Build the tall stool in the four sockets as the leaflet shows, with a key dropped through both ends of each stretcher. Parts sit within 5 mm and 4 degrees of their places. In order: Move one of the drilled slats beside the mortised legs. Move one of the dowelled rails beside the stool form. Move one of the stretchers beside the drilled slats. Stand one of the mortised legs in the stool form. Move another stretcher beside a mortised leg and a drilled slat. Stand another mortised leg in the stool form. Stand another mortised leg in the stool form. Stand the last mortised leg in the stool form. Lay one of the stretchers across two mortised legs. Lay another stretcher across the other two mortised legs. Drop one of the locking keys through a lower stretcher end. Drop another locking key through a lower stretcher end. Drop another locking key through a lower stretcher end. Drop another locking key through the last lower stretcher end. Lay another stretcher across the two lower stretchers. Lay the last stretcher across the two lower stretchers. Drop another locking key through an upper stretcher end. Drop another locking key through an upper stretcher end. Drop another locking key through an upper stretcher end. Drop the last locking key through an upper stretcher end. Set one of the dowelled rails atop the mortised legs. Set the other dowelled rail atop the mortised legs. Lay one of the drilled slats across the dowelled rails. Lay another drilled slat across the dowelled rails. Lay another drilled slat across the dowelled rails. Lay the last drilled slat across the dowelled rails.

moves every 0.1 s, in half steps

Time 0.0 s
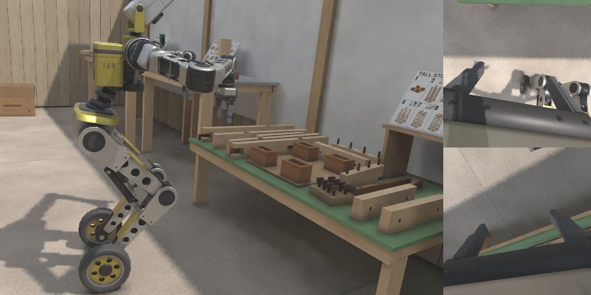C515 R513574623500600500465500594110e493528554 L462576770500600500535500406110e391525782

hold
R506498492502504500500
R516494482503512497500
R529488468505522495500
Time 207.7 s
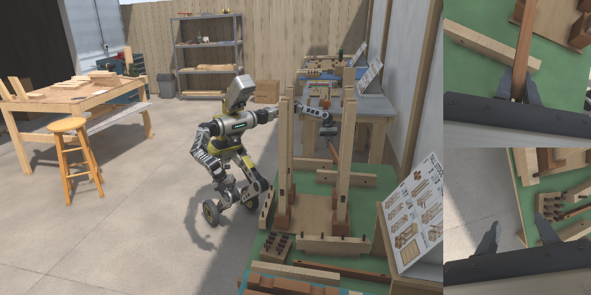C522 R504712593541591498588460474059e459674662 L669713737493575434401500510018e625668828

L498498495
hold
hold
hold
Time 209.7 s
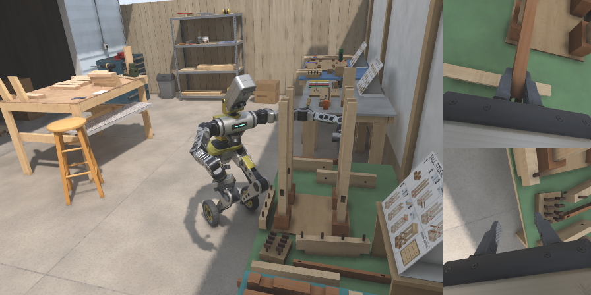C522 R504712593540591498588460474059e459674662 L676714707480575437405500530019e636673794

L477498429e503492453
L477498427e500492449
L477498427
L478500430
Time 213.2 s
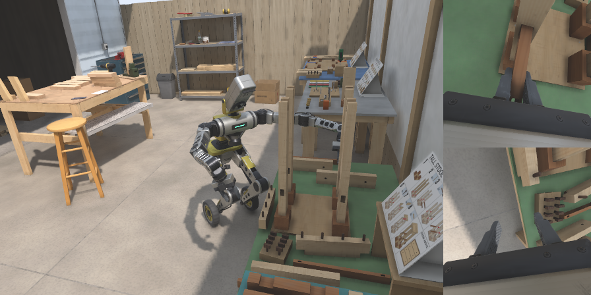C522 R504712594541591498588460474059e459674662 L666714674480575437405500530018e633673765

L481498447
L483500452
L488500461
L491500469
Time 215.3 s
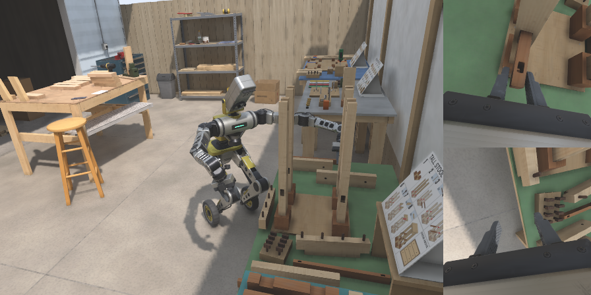C522 R504712593541591498588460474059e459674662 L665714673480575437405500530028e632672764

L500500500500500500471
hold
hold
hold
L499500497
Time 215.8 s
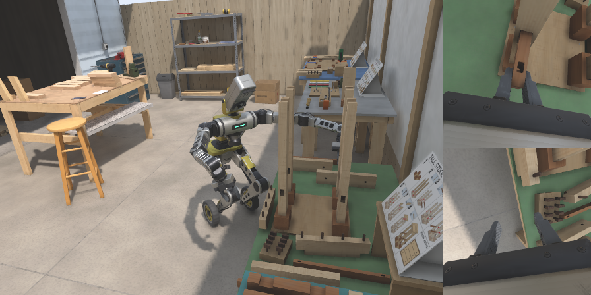C522 R504712593541591498588460474059e459674662 L665714673480575437405500530018e632672764

L493500479
L487500458
L485500453
L488500461
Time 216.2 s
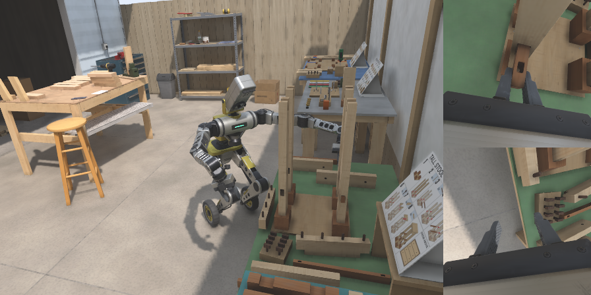C522 R504712593541591498588460474059e459674662 L663714666480575437405500530018e629672757

L490500471
L493500479
L495500487
L496500489
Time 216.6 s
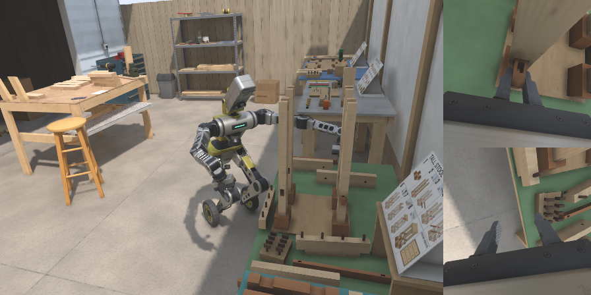C522 R504712593541591498588460474059e459674662 L662714661480575437405500530018e626672750

hold
hold
hold
L500500500500500500514
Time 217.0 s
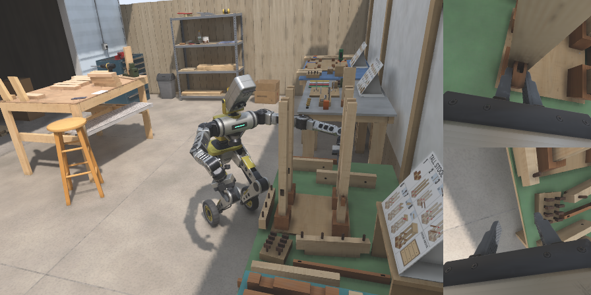C522 R504712593541591498588460474059e459674662 L661714660480575437405500530018e625672749

hold
hold
hold
L501496503
L504488511
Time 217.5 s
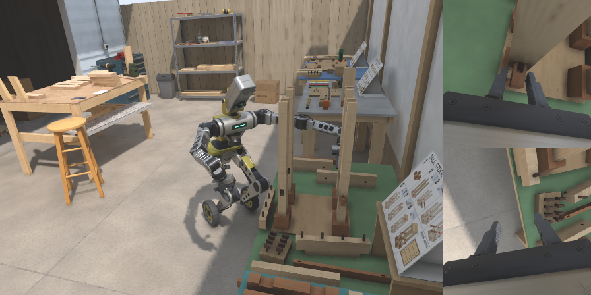C522 R504712593541591498588460474059e459674662 L661713660480575437405500530032e625672749

L507476521
L511464532
L511456536
L513454537
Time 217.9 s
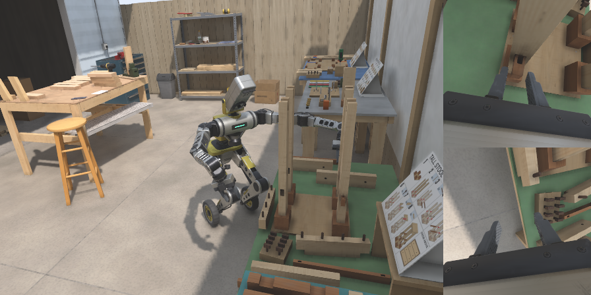C522 R504712593541591498588460474059e459674662 L664706666480575437405500530032e629669757

L508466528
L505484513
hold
hold
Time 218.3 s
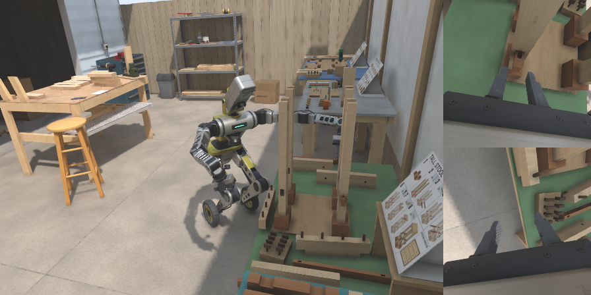C522 R504712593541591498588460474059e459674662 L665702670480575437405500530032e631667761

hold
R500498500e500496500 L500498500e499492502
R500492500e500490500 L500492500e499488502
R500484500e500484500 L500484500e501484503
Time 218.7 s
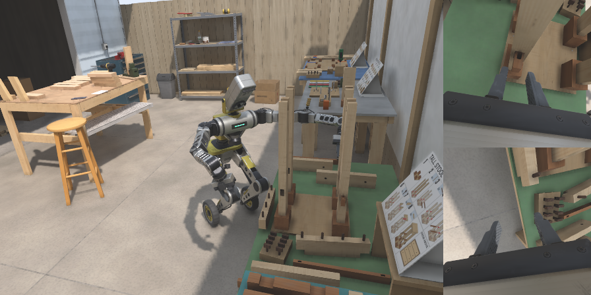C522 R504711593541591498588460474059e459673662 L665700670480575437405500530032e631666761

R500478500e500476500 L500478500e499476502
R500470500e500468500 L500468500e500468500
R500462500e500460500 L500460500e500462500
R500452500e500454500 L500456500e500454500
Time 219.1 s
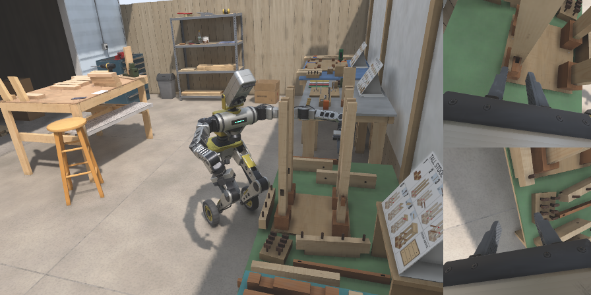C522 R504703593541591498588460474059e459667662 L665693670480575437405500530032e631659761

R500446500e500450500 L500448500e500450500
R500442500e503448499 L500442500e500448500
R500446500e502450501 L500444500e500450500
R500454500e500454500 L500454500e500454500
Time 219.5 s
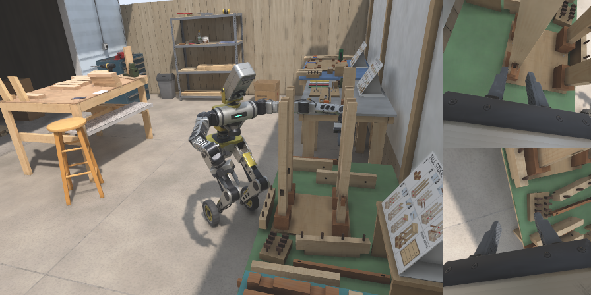C522 R504691593541591498588460474059e459656662 L665681670480575437405500530032e631648761

R500454500e500454500 L500456500e500454500
R500454500e500454500 L500456500e500454500
R500454500e500454500 L500454500e500454500
R500456500e500454500 L500454500e500456500
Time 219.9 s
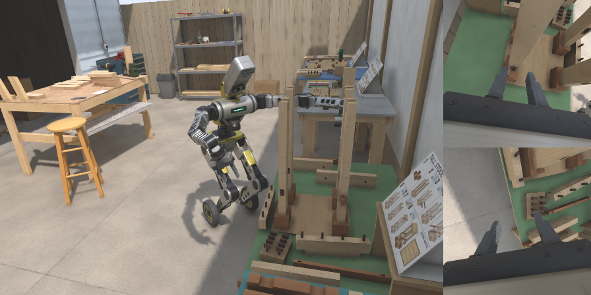C522 R504681593541591498588460474059e459646662 L665671670480575437405500530032e631638761

R500456500e500454500 L500454500e500456500
R500454500e500454500 L500454500e500454500
R500454500e500454500 L500454500e500454500
R500454500e500454500 L500454500e500454500
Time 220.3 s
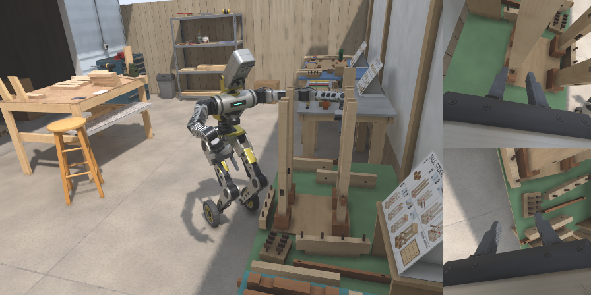C522 R504671593541591498588460474059e459636662 L665661670480575437405500530032e631629761

R500454500e500454500 L500454500e500454500
R500454500e500454500 L500454500e500454500
R500454500e500454500 L500454500e499454502
R500456500e500456500 L500456500e499456502
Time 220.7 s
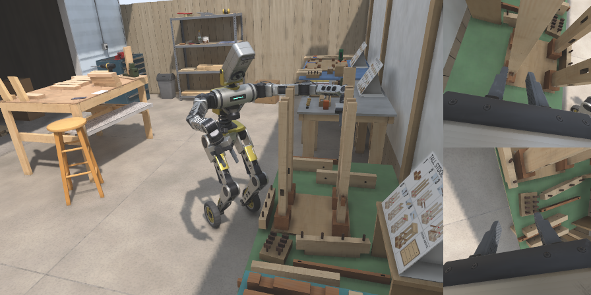C522 R504661593541591498588460474059e459626662 L665651670480575437405500530032e631619761

R500456500e500456500 L500456500e500456500
R500456500e500454500 L500456500e500454500
R500454500e500454500 L500454500e500454500
R500454500e500456500 L500454500e500456500
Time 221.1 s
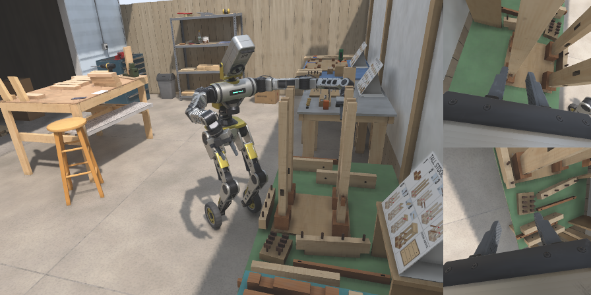C522 R504652593541591498588460474059e459616662 L665642670480575437405500530032e631609761

R500458500e500458500 L500458500e500458500
R500458500e500458500 L500458500e500458500
R500460500e500458500 L500460500e500458500
R500458500e500458500 L500458500e500458500
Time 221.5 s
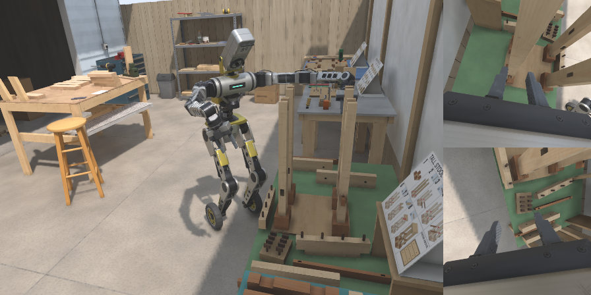C522 R504644593541591498588460474059e459607662 L665634670480575437405500530032e631600761

R500462500e500460500 L500462500e502460501
R500468500e500462500 L500468500e501462503
R500476500e498470499 L500476500e501468503
R500484500e498482499 L500484500e502480501
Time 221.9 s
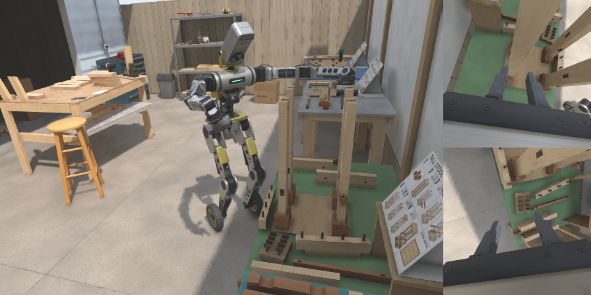C522 R504636593541591498588460474059e459599662 L665626670480575437405500530032e631592761

hold
hold
hold
hold
L485496499500494504500
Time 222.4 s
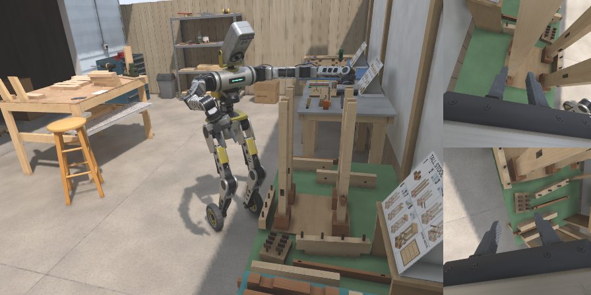C522 R504636593541591498588460474059e459598662 L665626670480575437405500530032e631591761

L466496497500488509500
L449500500502482514500
L438506504502478519500
L438520514502474519500
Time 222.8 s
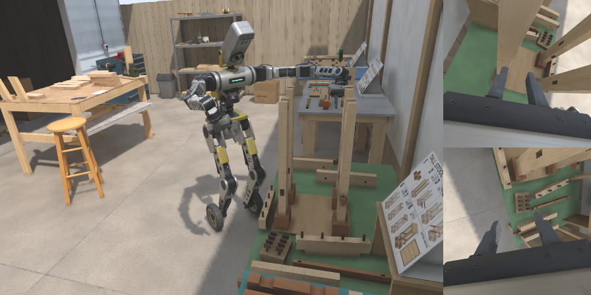C522 R504636593541591498588460474059e459598662 L655626670481574435402490518032e634591770

L447534528502474519507
L460552545498474517500
L476568559498476514500
L490576566496480509500e503516581
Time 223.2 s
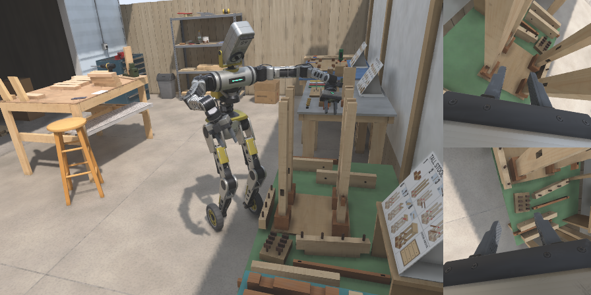C522 R504636593541591498588460474059e459598662 L646637679486572432402479498039e637595787

L501578567496484505500e498512574
L506578567496486503500
L508580566497488501500
L510580567496488500500
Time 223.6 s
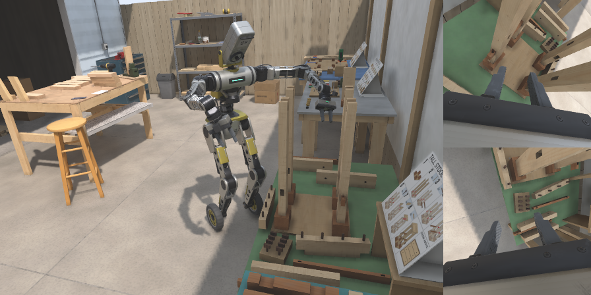C522 R504636593541591498588460474059e459598662 L647654693492569428404476488039e636598801

L511580565496488498500
L509580564496488498500
L507580563495488497500
L506580565495488496500
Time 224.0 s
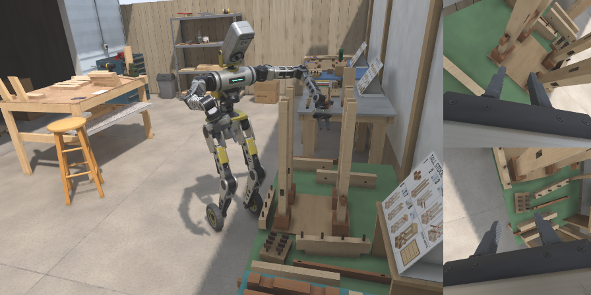C522 R504636593541591498588460474059e459598662 L649671707500567425405477480039e633600810

L505574560495488496500
L500560547497490496500
L498546537497492496500
L498534528499494497500
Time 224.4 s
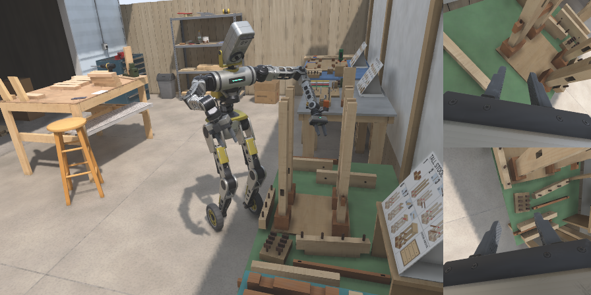C522 R504636593541591498588460474059e459598662 L649683717507565424406479474039e632603814

L499530524498494499500e489524519
L499526520e487528518
L497532525498494499500
L495534529499492497500
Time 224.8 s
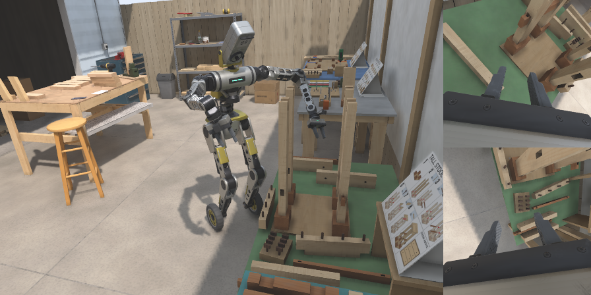C522 R504636593541591498588460474059e459598662 L648690723511564424407480470039e629608818

L492540531499492497500
L486548538497488496500
L481562553497484496500e460554543
L476570564499480497500e452558545
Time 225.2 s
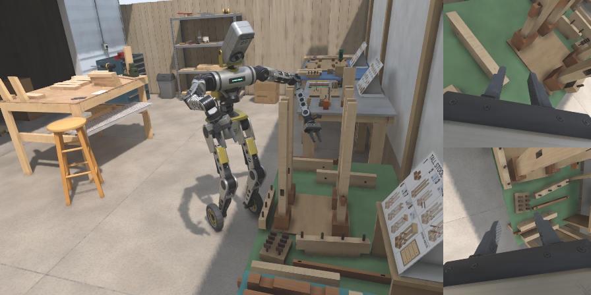C522 R504636593541591498588460474059e459598662 L645701731519562424409482462039e623618824

L471572570502476496500
L468570571502474496500
L465568572503474499500
L465566577504472500500
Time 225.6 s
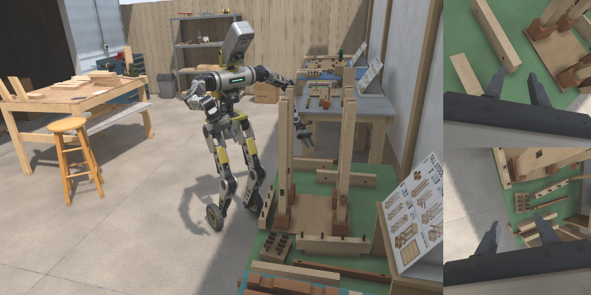C522 R504636593541591498588460474059e459598662 L639716746534563430418484446039e613627832

L466562579507470499500e449532529
L468562585508470502500
L473560589508470502500
L477556589510470503500
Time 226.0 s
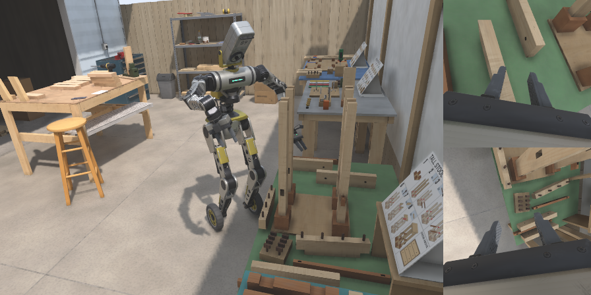C522 R504636593541591498588460474059e459598662 L632729764548566442432487428039e602634838

L480556592513470502500
L484556594513470502500
L485554597510470503500
L489552597511472501500
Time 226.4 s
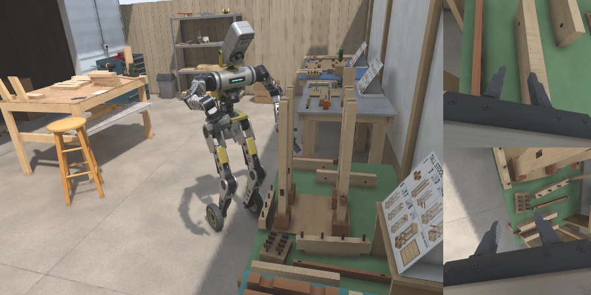C522 R504636593541591498588460474059e459598662 L628741784558571460450492414039e593638840

L489552597513472502500
L491546584511474501500
L493534565509480500500
L497520539506488501500
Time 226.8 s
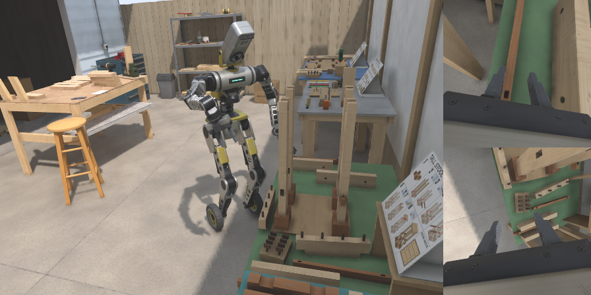C522 R504636593541591498588460474059e459598662 L626750801563574475465498406039e585643840

L499508515
hold
hold
L519522493
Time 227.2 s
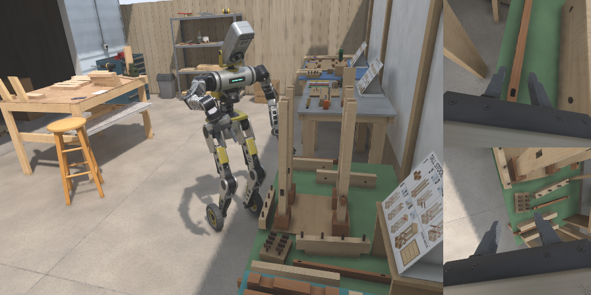C522 R504636593541591498588460474059e459598662 L626752804563574479468500405039e585643840

L536544489
L542550482
L538546485
L530538488
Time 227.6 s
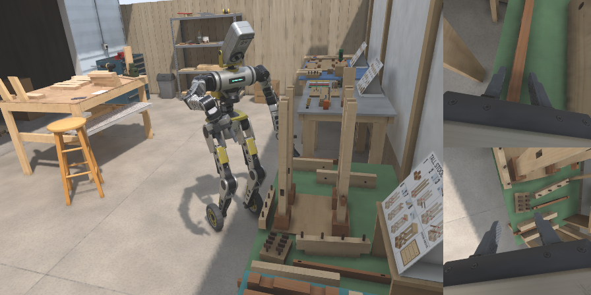C522 R504636593541591498588460474059e459598662 L633760802563574478468500405039e585652830

L521528493
L515518496500498500500
L511512496
L505508498
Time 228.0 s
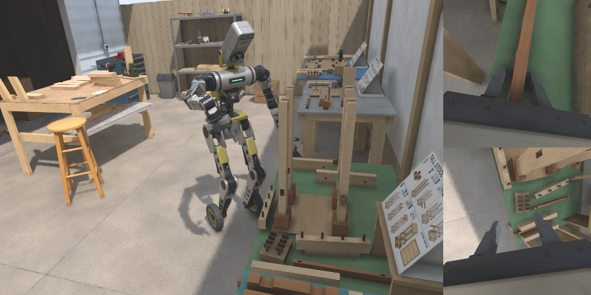C522 R504636593541591498588460474059e459598662 L638766800564574479469500405039e586656823

hold
hold
hold
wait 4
L501500503500500500460
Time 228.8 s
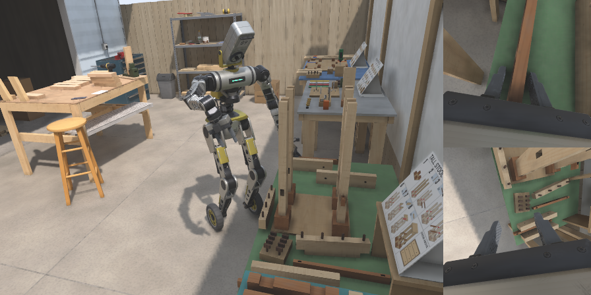C522 R504636593541591498588460474059e459598662 L638766800564574479469500405039e586656822

hold
L500500500
hold
L500494500
